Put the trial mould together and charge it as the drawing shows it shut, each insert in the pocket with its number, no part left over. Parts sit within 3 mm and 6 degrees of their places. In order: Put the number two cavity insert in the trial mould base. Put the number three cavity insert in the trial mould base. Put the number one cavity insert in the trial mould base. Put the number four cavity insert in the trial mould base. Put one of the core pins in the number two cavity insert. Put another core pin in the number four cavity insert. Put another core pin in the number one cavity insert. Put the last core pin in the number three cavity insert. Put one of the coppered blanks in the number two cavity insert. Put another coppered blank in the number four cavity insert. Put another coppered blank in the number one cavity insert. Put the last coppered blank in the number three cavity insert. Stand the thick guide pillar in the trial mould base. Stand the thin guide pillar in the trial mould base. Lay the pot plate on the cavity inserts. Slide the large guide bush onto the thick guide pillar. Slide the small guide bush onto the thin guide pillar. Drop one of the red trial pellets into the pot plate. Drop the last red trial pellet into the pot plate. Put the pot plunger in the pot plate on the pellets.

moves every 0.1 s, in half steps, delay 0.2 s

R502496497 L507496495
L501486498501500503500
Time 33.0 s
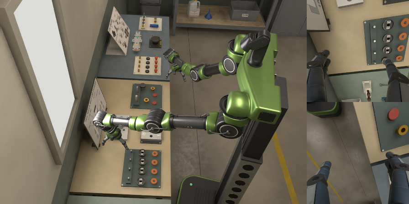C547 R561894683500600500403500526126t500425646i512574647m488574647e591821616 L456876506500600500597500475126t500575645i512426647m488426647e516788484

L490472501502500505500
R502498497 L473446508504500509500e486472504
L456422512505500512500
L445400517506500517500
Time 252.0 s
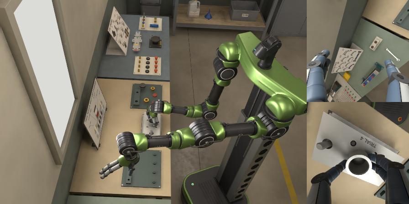C547 R513908580501600500553499415045t500470645i512531647m488531647e608865573 L471803417453587486581549532126t500575645i512426647m488426647e566758443

R503498499t500512497i500489497m500489497
Rt500501500i500499500m500499500
Rt500499500i500502500m500502500
Rt500498500i500503500m500503500
Rt500497500i500503500m500504500
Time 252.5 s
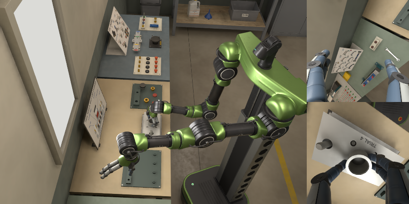C547 R513908580500600500553499415048t500468646i512533647m488533647e608865573 L471803417453587486581549532126t500575645i512426647m488426647e566758443

Rt500495500i500504500m500504500
R503500499t500495500
Rt500497500i500502500
hold
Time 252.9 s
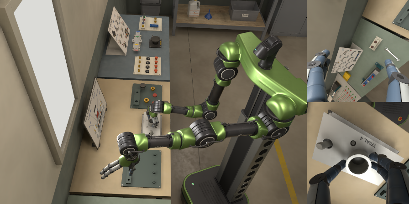C547 R513908580501600500553499415057t500462646i512537647m488537647e608865573 L471803416453587486581549532126t500575645i512426647m488426647e566758443

hold
hold
Rm500500499
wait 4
R502498501
hold
hold
R502480501
R502462501
R502450501
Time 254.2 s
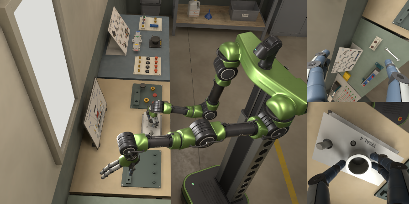C547 R513908580501600500553499415058t500462646i512537647m488537646e608865573 L471803416453587486581549532126t500575645i512426647m488426647e566758443

R503452499
R503462499
R503474499
R503484499
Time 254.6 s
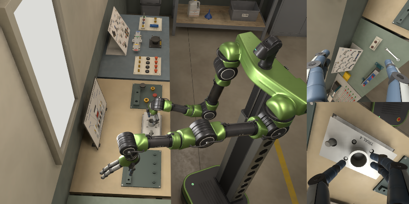C547 R513900580500600500553499415058t500462646i512537647m488537646e606865572 L471803416453587486581549532126t500575645i512426647m488426647e566758443

hold
hold
hold
R500490512t500504500i500496500m500496501
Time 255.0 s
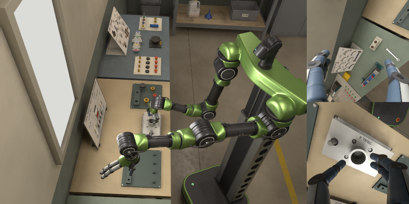C547 R513898580501600500553499415058t500462646i512537647m488537646e606865572 L471803416453587486581549532126t500575645i512426647m488426647e566758443

R498482529t500505500i500495500
R492480560t500505500i500495500m500495500
R487484589i500498500m500498500
R483488615t500507499i500494499m500494499
R484490626502498501500t500502500i500497500m500498500
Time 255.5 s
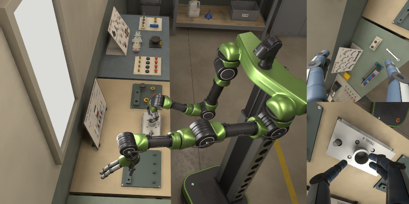C547 R513896584501600499553499415050t500466646i512533647m488534647e605865573 L471803416453587486581549532126t500575645i512426647m488426647e566758443

R483494633t500499500i500499500
R483498633
R484508631502498501500t500498500
R483518628
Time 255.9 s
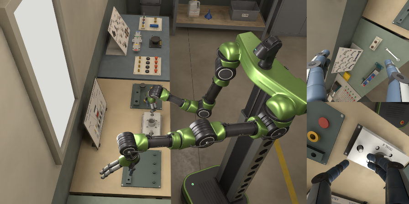C547 R509895607501600499553499415044t500469645i512530647m488531647e598864577 L471803417453587486581549532126t500575645i512426647m488426647e566758443

R484532626
R484544622
R486558609
R487564592
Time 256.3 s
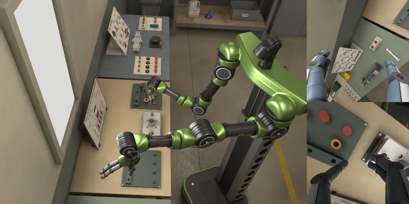C547 R505899629501600499554499416046t500468645i512530647m488531647e592862584 L471803417453587486581549532126t500575645i512426647m488426647e566758443

R494562563
R497552537
R500536516
R502522505502498501500
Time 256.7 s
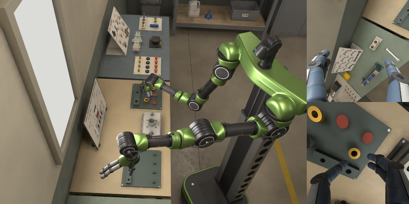C547 R503909645501600499554499416046t500468645i512530647m488531647e588860589 L471803417453587486581549532126t500575645i512426647m488426647e566758443

R503510499
hold
hold
hold
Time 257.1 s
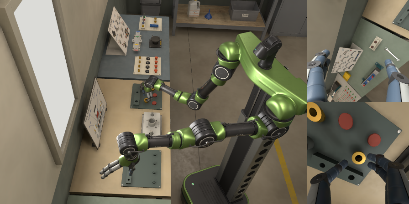C547 R503913646501600500555500416046t500468645i512530647m488531647e588860589 L471803417453587486581549532126t500575645i512426647m488426647e566758443

hold
hold
hold
R502498497
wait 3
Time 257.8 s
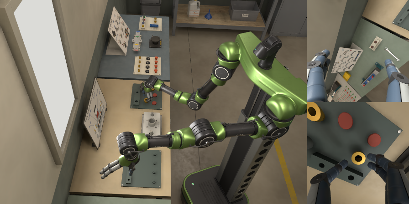C547 R503913646501600500555500416046t500468645i512530647m488531647e588860589 L471803417453587486581549532126t500575645i512426647m488426647e566758443

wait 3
R503508499
R503520499
R503526499
R502524501
R502518501
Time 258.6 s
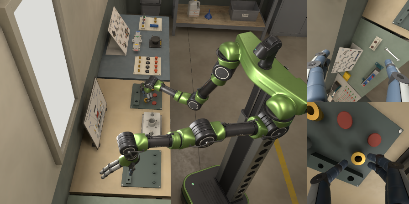C547 R503916646501600500555500416046t500468645i512530647m488531647e588860589 L471803417453587486581549532126t500575645i512426647m488426647e566758443

R503512499
hold
hold
hold
